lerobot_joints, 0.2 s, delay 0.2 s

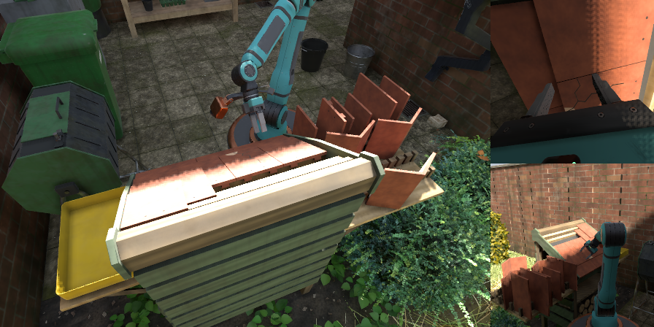R joints 0 -27 137 45 52 11, 450 122 876, 39 55 -74, 42 61 68, 72. Base. Camera 1204 502 1630, -57 -34 -75, -51 86 0
{"j1.pos": 0.3, "j2.pos": -26.8, "j3.pos": 137.4, "j4.pos": 45.2, "j5.pos": 51.6, "j6.pos": 10.9, "grip.pos": 65, "forward.pos": 0.0, "left.pos": 0.0, "turn_left.pos": 0.0}

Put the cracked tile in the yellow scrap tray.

{"j1.pos": 9.2, "j2.pos": -18.1, "j3.pos": 137.4, "j4.pos": 57.6, "j5.pos": 46.8, "j6.pos": 3.0, "grip.pos": 65, "forward.pos": -0.1, "left.pos": 0.0, "turn_left.pos": 0.0}
